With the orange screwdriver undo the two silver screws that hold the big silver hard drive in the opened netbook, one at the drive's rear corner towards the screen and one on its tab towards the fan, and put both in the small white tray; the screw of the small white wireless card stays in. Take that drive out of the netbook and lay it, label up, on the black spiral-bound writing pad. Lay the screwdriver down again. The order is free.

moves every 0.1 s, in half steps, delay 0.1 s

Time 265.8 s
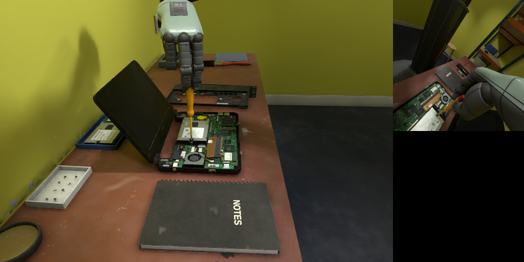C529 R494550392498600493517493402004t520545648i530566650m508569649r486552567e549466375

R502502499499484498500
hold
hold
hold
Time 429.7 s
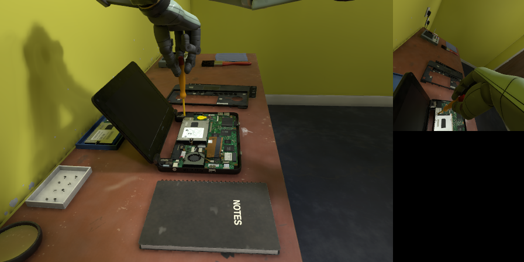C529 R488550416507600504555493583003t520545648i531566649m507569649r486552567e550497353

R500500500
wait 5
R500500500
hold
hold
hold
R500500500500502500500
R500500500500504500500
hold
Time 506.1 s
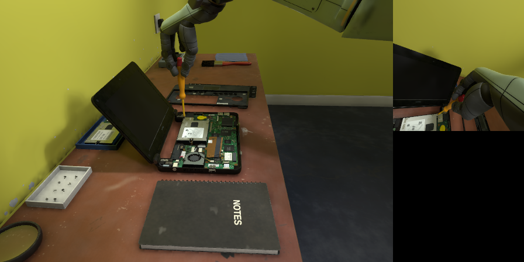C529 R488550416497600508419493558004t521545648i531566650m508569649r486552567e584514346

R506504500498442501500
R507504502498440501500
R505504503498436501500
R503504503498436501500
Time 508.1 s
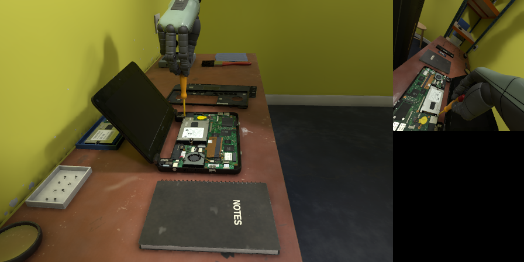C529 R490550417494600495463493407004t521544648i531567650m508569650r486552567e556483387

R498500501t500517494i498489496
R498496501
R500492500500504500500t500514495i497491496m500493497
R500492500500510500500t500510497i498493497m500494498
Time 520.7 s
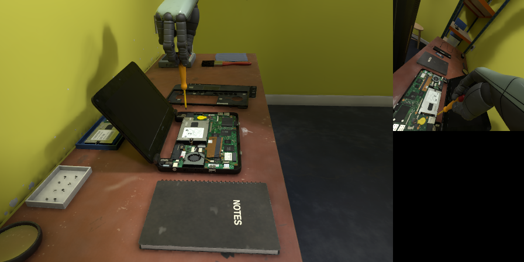C529 R490544419495600494456493410004t519545648i531566650m508569650r486552567e556483388

R511494512501558502500t503517494
R514496513500558500500
R515496517500558500500
R515496519501558502500
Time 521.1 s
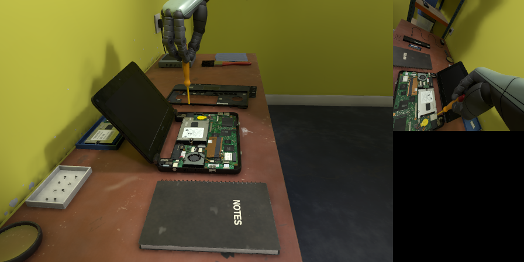C529 R492543422493600497422493438004t519545648i531566650m508569650r486552567e567495380

R516496521501558502500
R516498521501558502500
R516500521500558500500
R516500521500556500500
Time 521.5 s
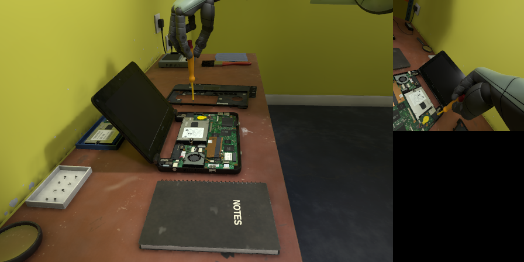C529 R496542426492600500403492478004t519545648i531566650m508569650r486552567e577504371

R516500523502556499500
R516502523502558501500
R520502520502558506500
R527504516501558510500
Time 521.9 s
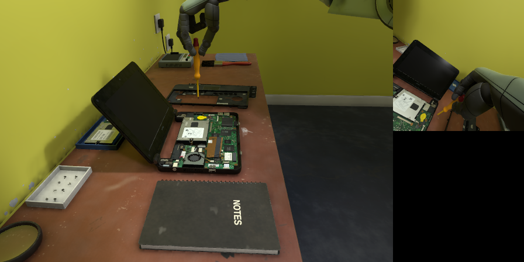C529 R499542432492600504403491522004t520545648i531566650m508569650r486552567e583509362

R533506514502558514500
R538510511501558520500
R543514507498556525500
R545518505497556530500
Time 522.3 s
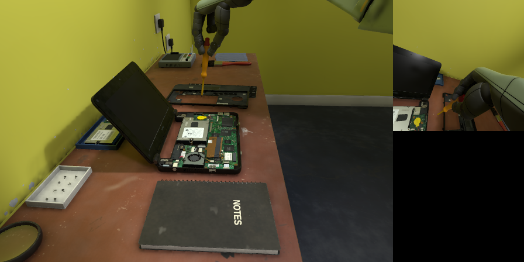C529 R506543435481598508424480562004t520545648i531566650m508569650r486552567e591515350

R544522501494556533500
R543530497490554534500
R538534494488548532500
R531536494487544530500t504517494m500490495
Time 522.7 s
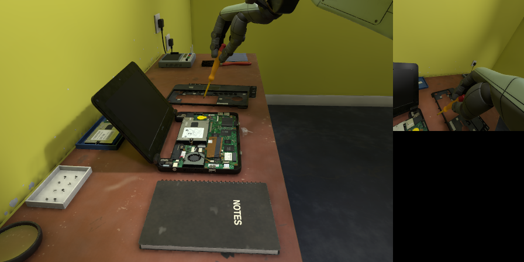C529 R515548435461591514462471588004t520545648i531566650m508569650r486552567e602517336

R528538495487542528500
R525538493482540527500
R525536493480540526500
R522532496477542524500
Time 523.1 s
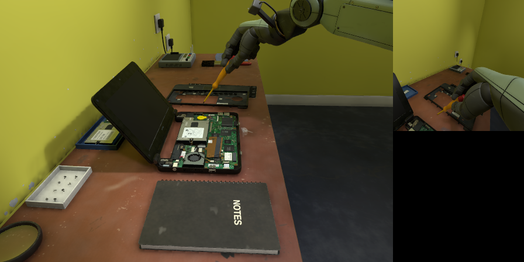C529 R520555434447583517497478597004t521545648i531566650m508569650r486552567e608518328

R519532495473540524500
R514524496482528519500
R510516499494512510500
R506508500499502504500t502513496i497493497m499493497
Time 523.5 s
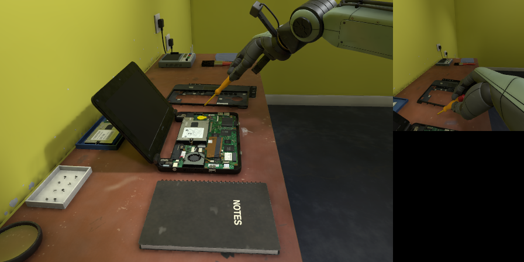C529 R524561433438576520523494597004t521545648i531566650m508569650r486552567e609518326

Rt502511496
R500500500
hold
hold
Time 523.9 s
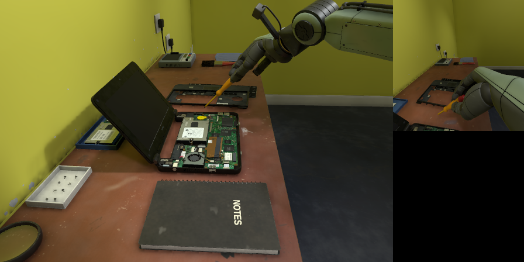C529 R524561434438576520523494597004t521544648i530567650m507568650r486552567e610518325

R500504500
R500510500t501510497i499494498m500495498
R500512500t501509497i499495498m501496498
R500512500t501508498
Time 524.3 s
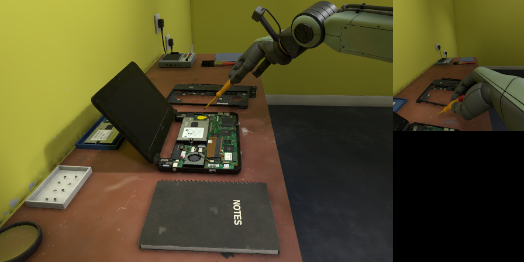C529 R524563434438576519523494597004t521544648i530567650m507568650r486552567e610518325

R502510499t501507498m500497498
R504508499i499496499
R508508498499500496500t500507498m500497499
R512510497498500494500t500506498
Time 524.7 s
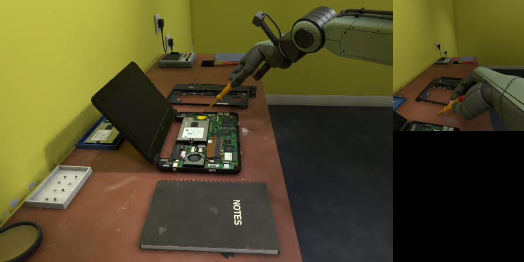C529 R525565433438576519523494597005t521544648i531567650m508569649r486552567e610518325

R514514498498500492500
R514518498499500490500m500496498
R514520496499500490500
R514524496497500490500i499497499
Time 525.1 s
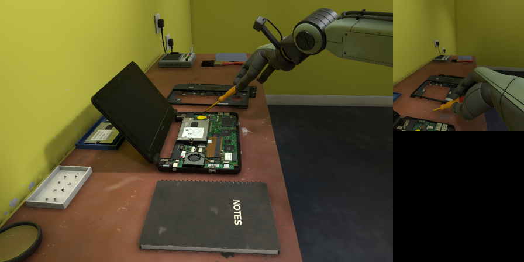C529 R528568433443580519523493597006t520543648i531566650m508570650r486552567e610518325

R514524498497500490500
R514524498497500490500
R512524497497500490500
R510522497499500490500
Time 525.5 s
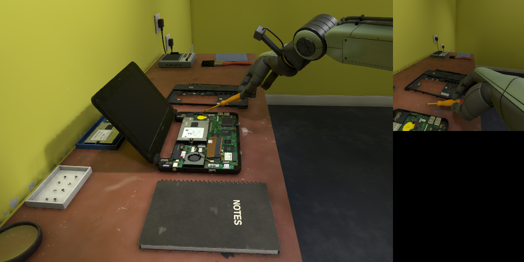C529 R531574432448584517522494597007t520542648i530566650m508570650r486552567e610518325

R506520498499500490500
R504516499498500492500
R504512499498500494500
R502508501499500496500i500499500m500494497
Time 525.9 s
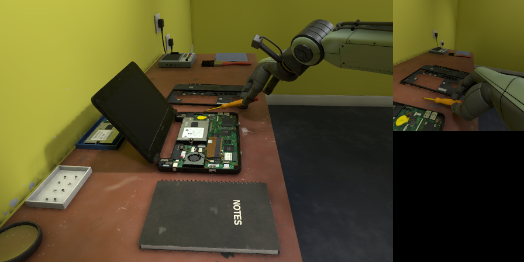C529 R533578432453587517522493597007t521542648i530566650m508570650r486552567e609518325

R500504500
hold
hold
hold
R502504501499500498500
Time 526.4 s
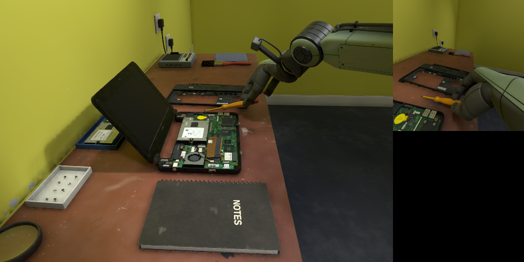C529 R533579432454587516522493597007t521542648i531566650m509570650r486552567e609518326

R502508501499500496500
R502512499498500494500
R502514499498500494500
R502516499498500494500
